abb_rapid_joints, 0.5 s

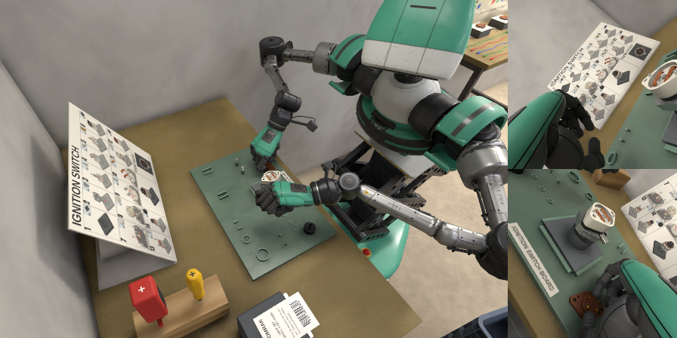R joints 94 62 -81 134 54 -71 50, 481 -123 15, 3 -8 -100, 91 41 0, 12, tips 17 27 107, 18 65 108, 7 44 70, -10 40 62, -21 40 56. L joints 96 57 -86 123 16 -42 59, 605 67 89, 60 -14 -79, -63 53 -57, 3, tips 18 -34 107, 18 -60 108, 6 -43 74, -10 -40 66, -21 -39 60. Torso joints 128. Base. Camera 851 440 745, -34 -58 -74, -87 50 0
T_ROB_R: MoveAbsJ [94.1,61.9,-80.7,133.7,53.8,-71.3,49.9], vmax, fine, tool0;
T_ROB_R: g_MoveTo 12.4;
T_ROB_R: Set_thumb [17.5,27.1,106.7];
T_ROB_R: Set_index [17.8,64.9,107.8];
T_ROB_R: Set_middle [6.6,44.1,69.5];
T_ROB_R: Set_ring [-10.0,40.0,61.6];
T_ROB_R: Set_little [-21.4,39.6,55.7];
T_ROB_L: MoveAbsJ [96.1,57.0,-86.3,123.5,16.3,-42.1,58.8], vmax, fine, tool0;
T_ROB_L: g_MoveTo 2.7;
T_ROB_L: Set_thumb [17.8,-33.7,106.9];
T_ROB_L: Set_index [18.4,-59.5,108.2];
T_ROB_L: Set_middle [6.1,-43.2,74.4];
T_ROB_L: Set_ring [-9.7,-40.1,66.2];
T_ROB_L: Set_little [-21.3,-39.1,59.7];
Set_torso [127.7];
Set_base [0.0,0.0,0.0];

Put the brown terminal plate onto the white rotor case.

T_ROB_R: MoveAbsJ [95.0,61.8,-79.6,133.7,55.6,-72.3,49.3], vmax, fine, tool0;
T_ROB_R: g_MoveTo 0.0;
T_ROB_R: Set_thumb [17.5,32.4,104.6];
T_ROB_R: Set_index [18.8,57.8,105.7];
T_ROB_R: Set_middle [6.6,44.1,65.1];
T_ROB_R: Set_ring [-9.9,41.0,57.4];
T_ROB_R: Set_little [-21.1,40.4,52.1];
T_ROB_L: g_MoveTo 3.0;
T_ROB_L: Set_thumb [17.8,-33.3,106.5];
T_ROB_L: Set_index [18.3,-59.3,108.3];
T_ROB_L: Set_middle [5.6,-43.4,74.2];
T_ROB_L: Set_ring [-10.5,-40.1,65.7];
T_ROB_L: Set_little [-21.5,-39.1,58.9];
